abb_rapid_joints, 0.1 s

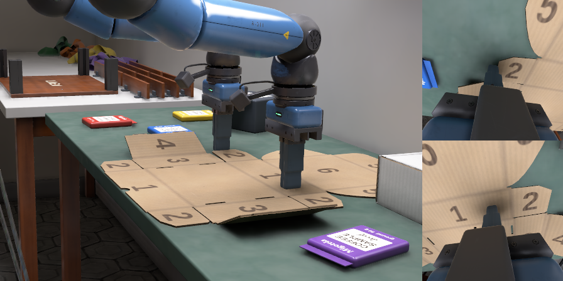R joints -17 23 59 0 -82 17, 544 -78 15, 1 -1 -100, 0 -100 1, 0. L joints -3 19 65 -1 -85 3, 544 192 17, 0 1 -100, -1 -100 -1, 0. Torso joints 754. Base. Camera 9 -995 300, 39 90 -21, 92 -39 2
T_ROB_R: MoveAbsJ [-16.5,22.8,59.4,-0.4,-82.0,16.7], vmax, fine, tool0;
T_ROB_R: g_MoveTo 0.0;
T_ROB_L: MoveAbsJ [-3.3,19.1,65.5,-0.6,-84.6,3.1], vmax, fine, tool0;
T_ROB_L: g_MoveTo 0.0;
Set_torso [753.6];
Set_base [0.0,0.0,0.0];

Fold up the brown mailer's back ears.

T_ROB_R: MoveAbsJ [-16.5,22.9,57.9,0.0,-80.7,16.6], vmax, fine, tool0;
T_ROB_R: g_MoveTo 0.2;
T_ROB_L: MoveAbsJ [-4.6,18.8,70.3,0.0,-89.3,4.2], vmax, fine, tool0;
T_ROB_L: g_MoveTo 0.4;
Set_base [0.0,-0.1,0.0];
